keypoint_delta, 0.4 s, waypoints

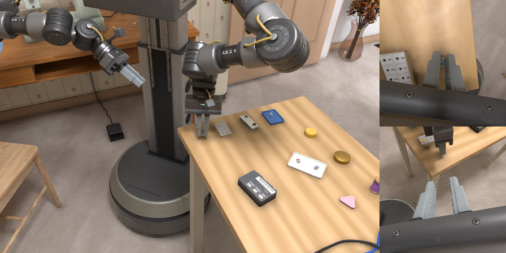R -158 539 859, 74 60 -28, -9 -33 -94, 23. L 39 685 788, -1 98 -21, -100 0 6, 10. Camera 714, 0 64 77, 100 0 0

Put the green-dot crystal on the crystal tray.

R500500500 L558459474516500496497500503
